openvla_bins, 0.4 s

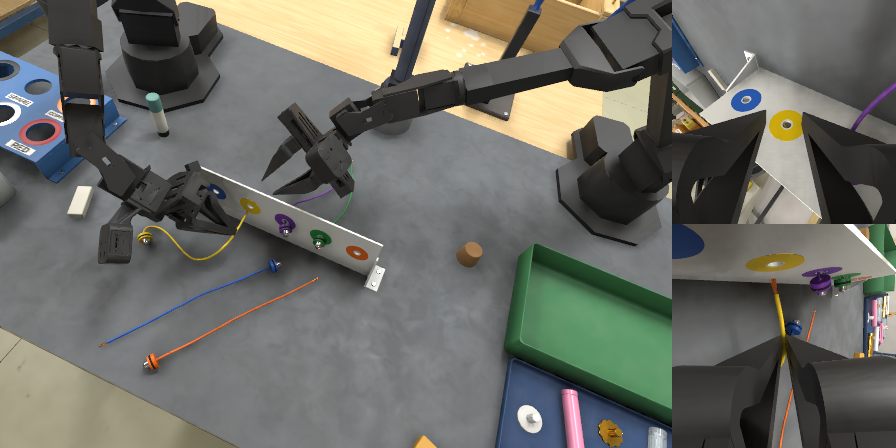R -159 10 573, 66 51 55, 68 -11 -72, 2. L -98 -63 608, -80 49 34, 59 73 33, 26. Camera 565, 14 -53 -84

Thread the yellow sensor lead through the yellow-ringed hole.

129 125 128 128 128 128 0 128 128 128 128 128 128 100
